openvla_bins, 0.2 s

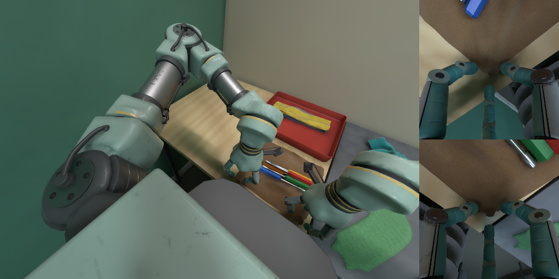R 266 214 399, 0 64 77, 91 32 -27, 40, tips 0 -28 147, 24 14 146, -24 14 147. L 107 115 482, 1 64 77, 58 63 -52, 40, tips 0 28 146, 24 -14 146, -24 -14 146. Base. Camera 480, 0 -64 -77

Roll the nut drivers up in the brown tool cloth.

127 132 131 128 128 128 73 128 128 128 128 128 128 128 128 128 128 131 132 128 128 128 72 128 128 128 128 128 128 128 128 128 128 128 128
